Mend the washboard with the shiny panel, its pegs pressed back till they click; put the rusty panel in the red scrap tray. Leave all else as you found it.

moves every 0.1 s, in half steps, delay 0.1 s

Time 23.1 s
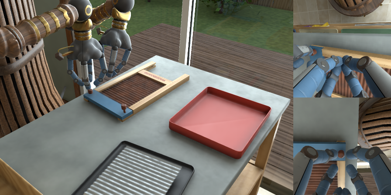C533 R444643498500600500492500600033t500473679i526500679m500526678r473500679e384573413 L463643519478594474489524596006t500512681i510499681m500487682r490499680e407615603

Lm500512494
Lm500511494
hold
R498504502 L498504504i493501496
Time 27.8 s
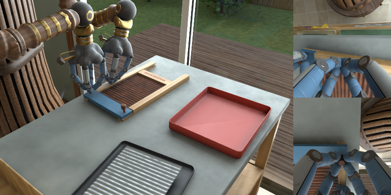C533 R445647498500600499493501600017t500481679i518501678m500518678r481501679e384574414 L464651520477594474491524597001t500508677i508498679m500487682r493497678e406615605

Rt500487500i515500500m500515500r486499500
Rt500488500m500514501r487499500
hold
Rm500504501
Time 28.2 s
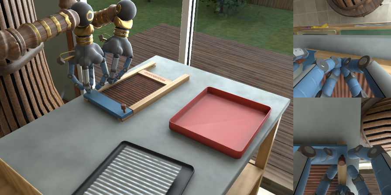C533 R445647498500600499493501600044t500468679i531501678m500532678r469500678e384574414 L464651520477594474491524597001t500508677i508498679m500487682r493497678e406615605

hold
R500494500 L498526496
R500482500 L498518496
R498468488502500498500 L498500494500500500500
R490458464504500496500 L498476486502500498500
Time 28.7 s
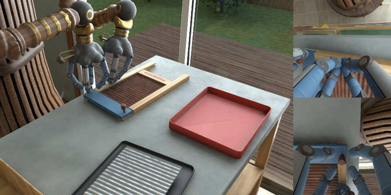C533 R445645497500600500493500600046t500467679i533501678m500533679r467500678e383572413 L464651520477594475491524597001t500509678i508498679m500488682r493498679e407615604

R480458436506500496500e424436458 L496462468506500492500t500478484i464501471m500541468r535502472
R469466414508500494500e390418459 L492470444514500484500t500502496i493501490m500511487r506501491
R467476402508500492500e372406465 L492488426522500480500t500529501i533501500m500470498r467501500
R467482398510500492500e370400479 L491498418524500478500t500547502i544501501m500455499r457501501
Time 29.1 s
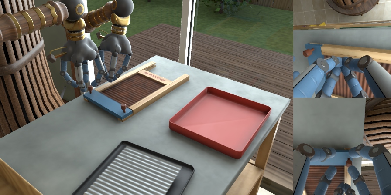C533 R441637481504600504493496600046t500467679i533501678m500533679r467500678e361555404 L464645510484597482492517598005t500512677i509500678m500488679r492500677e409612592

R471484406510500492500e390396485 L494500422522500478500t500541502i547500503m500456501r453500503
R478486420508502492500e432382478 L498500436518500482500t500524500
R480486432506500494500e470368472 L498500444516500484500r485500500
R480486432506500494500e484360476 L498500448514500486500
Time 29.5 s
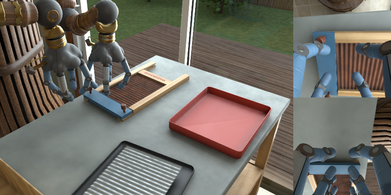C533 R435633462510599511493490599046t500467679i533501678m500533679r467500678e345529399 L463646495498600499494501600092t500556679i555500679m500444679r446500679e410607577

R478486430506500494500e488358482 L496498448514500486500
R478486430506500494500e494370490 L494498450514500486500
R482488446506500496500e500406498 L494498462510500488500
R490492466504500496500e496448502 L496498478504500492500
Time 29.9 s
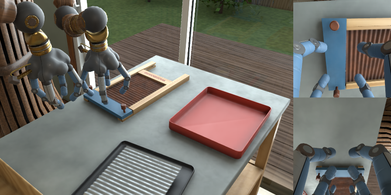C533 R431630447514598515492485599046t500467679i533501678m500533679r467500678e344503397 L463646483508599510493490599096t500558679i557500679m500442679r442500679e411601566

R496496486e498474500 L498500492
hold
L500500504
hold
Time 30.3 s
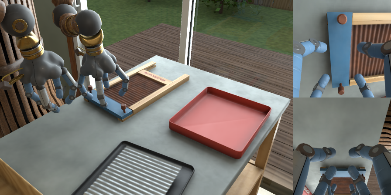C533 R431630444515597517492484598046t500467679i533501678m500533679r467500678e343500397 L463646481510599511493489599096t500558679i557500679m500442679r442500679e411600565

hold
hold
R494498504
R494498506
hold
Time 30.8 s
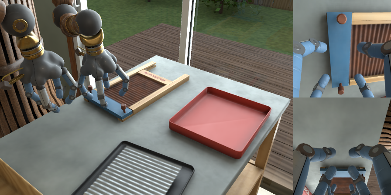C533 R430630444515597517492484598046t500467679i533501678m500533679r467500678e343500398 L463646481510599511493490599096t500558679i557500679m500442679r442500679e411600565

hold
hold
Rt500493503i507499503m500507503r493500503
Rt500464506i535499506m500536506r465500506
Rt500429499i573500499m500574498r427500499
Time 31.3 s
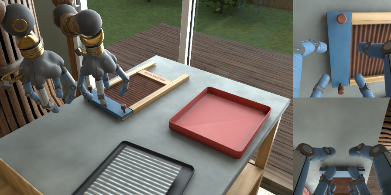C533 R430630444515597517492484598064t500457682i541500681m500541682r459500681e343500397 L463646481510599511493490599096t500558679i557500679m500442679r442500679e411600565

Rt500417485i591500484m500591483r409500484
Rt500432477i575500477m500575477r425500477
Rt500460479m500543480
Rt500484489
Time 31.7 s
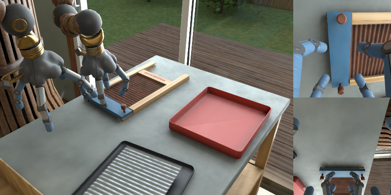C533 R430630444515597517492484598196t500373667i633500666m500633665r367500666e343500398 L463646481510599511493490599096t500558679i557500679m500442679r442500679e411600565

Rt500490493
Rt500492493
Rt500498497
hold
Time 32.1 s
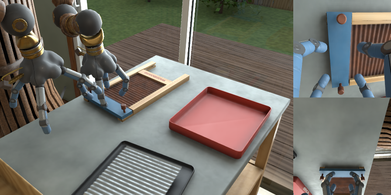C533 R430630444515597517492484598196t500363659i638500662m500638662r362500662e343500398 L463646481510599511493490599096t500558679i557500679m500442679r442500679e411600565

L498502502
L498514502502500500500
L498524502
L498530502
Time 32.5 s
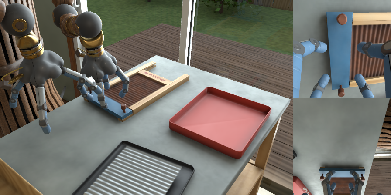C533 R430630444515597517492484598196t500363659i638500662m500638662r362500662e343500398 L463649481510599512493488599096t500558679i557500679m500442679r442500679e411600565

L496532502
L496530502
L498520502
L500510502
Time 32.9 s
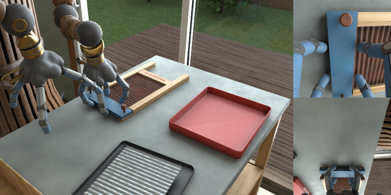C533 R430630444515597517492484598196t500363659i638500662m500638662r362500662e343500397 L463655481510599512493488599096t500558679i557500679m500442679r443501678e411601566

hold
L498504502t500498500i499500500m500501500r500499501
Lt500493500i493500500m500506500r506499501
Lt500487500i488500500m500512501r511499501
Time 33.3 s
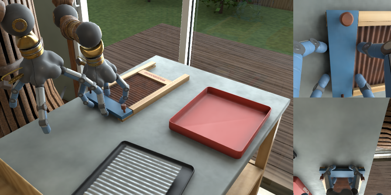C533 R430630444515597517492484598196t500363659i638500662m500638662r362500662e343500397 L463655481511599512493488599094t500557679i556500679m500443679r443501678e411600566

Lt500487500i488500500
Lt500487500i488500500m500512500r513499500
Lt500497499i498501499m500502499
Lt500493497i493502497m499507497r507499497
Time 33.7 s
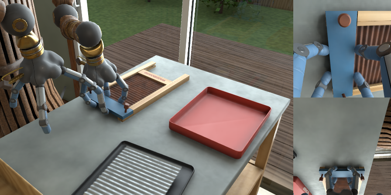C533 R430630444515597517492484598196t500363659i638500662m500638662r362500662e343500397 L463654481511599513493488599077t500549681i549498680m501453680r449501680e411600566

Lt500490496i487503495m498512496r511499496
Lt500487495i482503494m498515495r515498495
L496500504t500488496r513498496
L496492502i485505495r512497496
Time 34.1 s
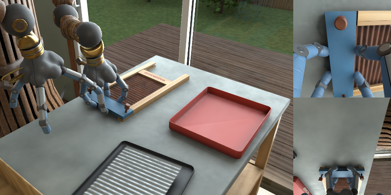C533 R430630444515597517492484598196t500363659i638500662m500638662r362500662e343500397 L463655481511599513493488599072t500547679i546496678m503455678r453503678e411600566

L498478502i485507495m496512496r511495497
L498464502
L498464502t500492498i488503496m497511496r511497497
L498470502
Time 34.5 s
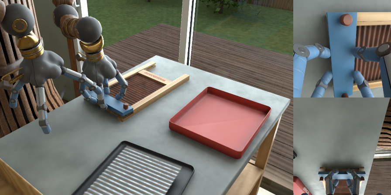C533 R430630444515597517492484598196t500363659i638500662m500638662r362500662e343500398 L463649481510599512493489599066t500543678i543497677m503458677r455504678e411600565

L498480502m497510497
Li489503497
hold
hold
R502500508498498502500e520492492 L506498512i490505497r512496496
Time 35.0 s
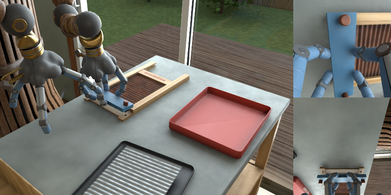C533 R430630444515597517492484598196t500363659i638500662m500638662r362500662e343500397 L463647481510599512493489599064t500543678i542496677m503459677r455504678e411600565

R508502514498496502500e542492488 L518498524
R518506524496492502500e564492482 L534498544
R528510534494486504500e578506478 L548496560
R536512546492480506500 L558498574
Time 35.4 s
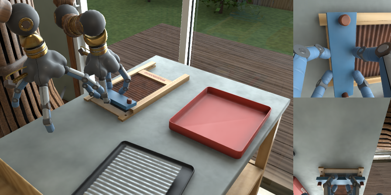C533 R433631447513598515488486598196t500363659i638500662m500638662r362500662e356499394 L468647488510599512493489599064t500543678i542496677m503459677r455504678e413602570

R542514552492478506500 L564498578
R544516556492476506500e594554487 L564498580i491506497r512495496
R544516556490476508500e602558493 L564496580
R544514556490476508500e618544499 L564496580
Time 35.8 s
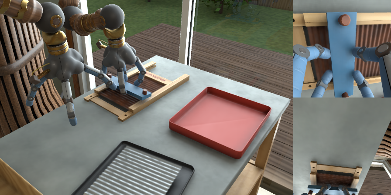C533 R443635458506599511471491595196t500363659i638500662m500638662r362500662e377510391 L483647505510599512493489599064t500543678i542496677m503459677r455504678e416606578

R546516556490476506500 L564496580
R546516558490476506500 L564498582t500492497i490507497m496508498e514506518
R544514556490476506500 L566496580
R544516556492476508500 L564496578
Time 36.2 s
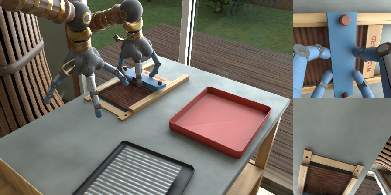C533 R453638470499600504454496589196t500363659i638500662m500638662r362500662e405518394 L498646522510599512493489599064t500543678i542497677m503459677r455504678e419608584

R544516556492476508500 L564496580
R544516556490476506500 L562496580502502500500
R544516556490476506500 L560498576
R544514556490476506500 L548502562
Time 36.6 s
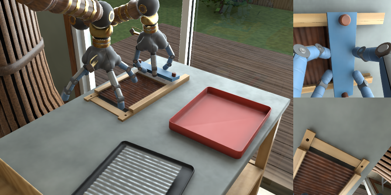C533 R463642481493600496439499579196t500363659i638500662m500638662r362500662e431523404 L512646539509599512494488599064t500543678i542497677m503459677r455504678e424608588

R542514554492478506500 L534506546
R536512546492482504500 L518512526
R528510538494484504500 L506518512
R518506526496488502500 L500520504500500498500i490508497m495508498
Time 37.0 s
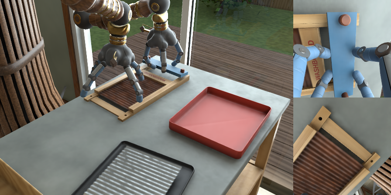C533 R472646491489599488427500569196t500363659i638500662m500638662r362500662e448526416 L519648547509599512494488599064t500543678i542497677m503459677r455504678e426608590

R510504516498494500500 L498518502
R504500508
L498512502
R502500500500500500500 L498512502
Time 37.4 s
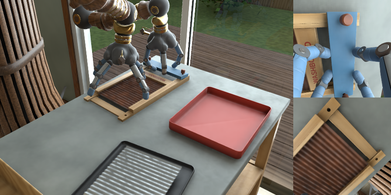C533 R474647494489598487424500565196t500363659i638500662m500638662r362500662e451527418 L519650548511599513494488599064t500543678i542497678m503459677r455504677e425608590

hold
R500500502
R498508500500498500500 Li490508497m494507498
R498520496
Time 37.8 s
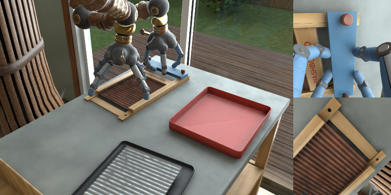C533 R474647494489598487424500565196t500363659i638500662m500638662r362500662e451527418 L519650547511598513494487599064t500544678i542497678m503460677r455504677e425608590

R498534498
R498540500
R496534498
R490530492
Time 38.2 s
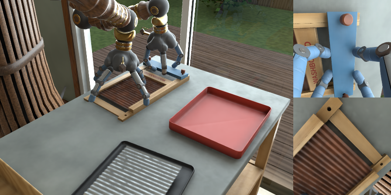C533 R474654493490599488424500565196t500363659i638500662m500638662r361500661e449531418 L519650547511598513494487599064t500544678i542497678m503459677r455504677e425608590

R488524490
R486518484r503500502
R480512478
R472510468r508500505
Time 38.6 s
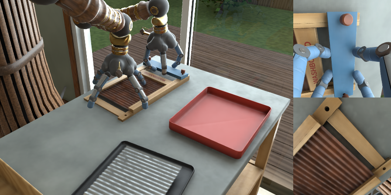C533 R473656492493599492424500565196t500363659i638500662m500638662r356500658e444532414 L519650547511598513494487599064t500544678i542497678m503459677r455504677e426608590

R458510454r509500506
R448510440r511500506 Li491509497m493506498r511493496
R442510432r512501507
R440510430r513501507
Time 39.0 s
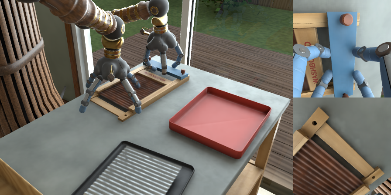C533 R465656482494599492424500564196t500363659i638500662m500638662r357500658e434528407 L519650547511598513494487599064t500543678i543498678m503459677r455504677e426608590

R440510430r512501507e456500478
R440510430r512500506e448508478
R438512430r512500506e448506480
R442510432e440512482
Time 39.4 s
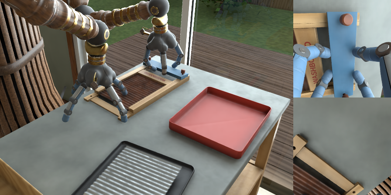C533 R453656469494600493424500564196t500363659i638500662m500638662r360500661e415526398 L519650547511598513494487599065t500543678i543497678m503459677r455504677e426608590

R450504440e454508488
R458494454e470506494
R476478474r508499504e484508498
R496462498r498499500e502500500
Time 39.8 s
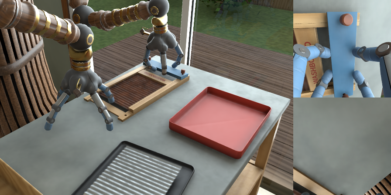C533 R443654457492599490424500565196t500363659i638500662m500638662r370501665e400526394 L519650547511598514494487599065t500544678i543498678m503459677r455504677e426608590

R518464524498500502500r492500497
R536480544504500496500r492500496
R546492558508500494500r495500497
R548498560508500492500
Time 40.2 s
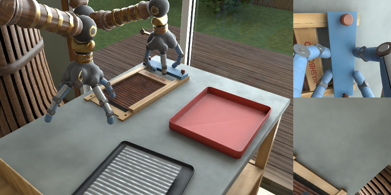C533 R449648463492599491424500565196t500363659i638500662m500638662r364500663e404528396 L519650547511598513494487599065t500543678i543498678m503459677r455504677e426608590

R538500546506500494500
R522500530506500496500
R508498514
hold
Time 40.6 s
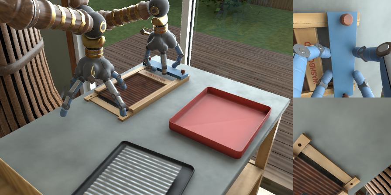C533 R456649472496600496424500565196t500363659i638500662m500638662r362500662e408531397 L520650547511598513494487599065t500544678i543498678m503459677r455504677e426608590

hold
R500498502
hold
Lt500491497i491510497m492506498
hold
R500498500
hold
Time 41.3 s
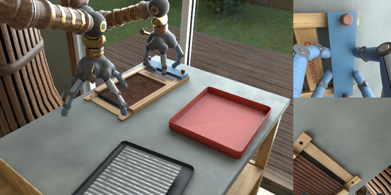C533 R456648472496600496424500565196t500363659i638500662m500638662r362500662e408531397 L520650547511598513494487599065t500544678i543498678m503459677r455504677e426608590

hold
hold
R508500514498500500500
R518500526496500502500
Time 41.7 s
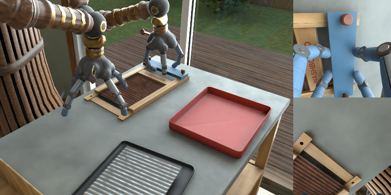C533 R457648473496600496424500565196t500363659i638500662m500638662r362500662e410532398 L519650547511598513494487599065t500544678i543498678m503459677r455504677e426608590

R534498546494500504500
R548498564492500506500
R558500576490500508500
R558502576490500508500
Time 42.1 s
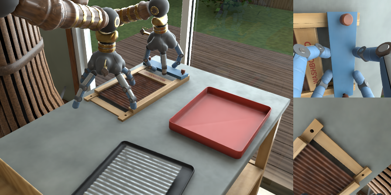C533 R467648485492599490424500565196t500363659i638500662m500638662r362500662e429538407 L520650547511598514494487599065t500544678i543498678m503459677r455504677e426608590

R544510558
R528522538496500502500
R512536516
R502542506
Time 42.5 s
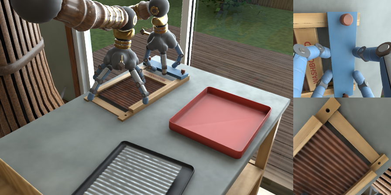C533 R474653494489599487424500565196t500363659i638500662m500638662r361500661e441544417 L520650547511598513494487599065t500543678i543498678m503459677r455504677e425608590

R494534496
R490530492
R490524490 Lt500492497i489502496m497509496r511496497
R486518486r504500502
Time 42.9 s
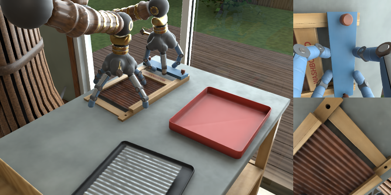C533 R473656493494600493424501565196t500363659i638500662m500638662r358500659e435545413 L519650547511598514494487599064t500544677i543497678m503459677r455504677e426608590

R482516482r505500503
R478514476r508501505
R468512464r510501506 Lt500492498i490505497m496509497
R460512456r511501507
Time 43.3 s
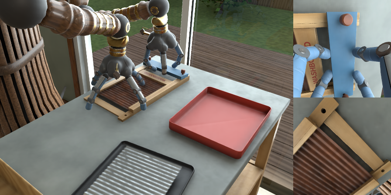C533 R470656490494600493424501565196t500363659i638500662m500638662r356500658e431544410 L520650548511599513494487599064t500543677i542496677m504459677r455504677e426608590

R458512452r512501507
R458512450r514501508
R458514452r514500508
R458514452r515500508
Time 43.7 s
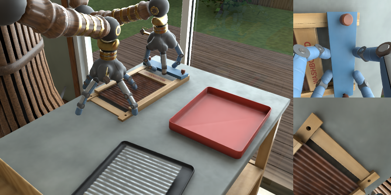C533 R463656481495600493424501565196t500363659i638500662m500638662r358501659e422540404 L520650547511598513494487599064t500543677i542496677m503460677r455504677e426608590

R456514450r515500507
R456514450r515500507
R456514450
R456516450r513500506 Li490506497m495509498r511495497
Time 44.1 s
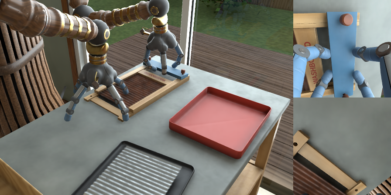C533 R455656472495600494424501565196t500363659i638500662m500638662r363500662e412535399 L520650547511599513494487599064t500543677i542496677m503460677r455504677e426608590

R456516448e502494498
R456516448r511500505e502494498
R456516450e508492500
R458514452e510490500
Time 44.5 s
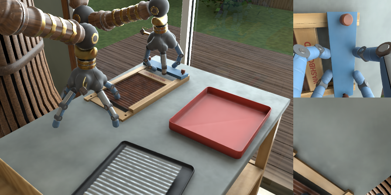C533 R448656463496600494424501565196t500363659i638500662m500638662r363500662e401530395 L520650547511598513494487599064t500544677i542497677m503460677r455504677e426608590

R462504458r510499505
R470490466 Li490507497m494509497
R486472486r501500501
R500454504r494500498
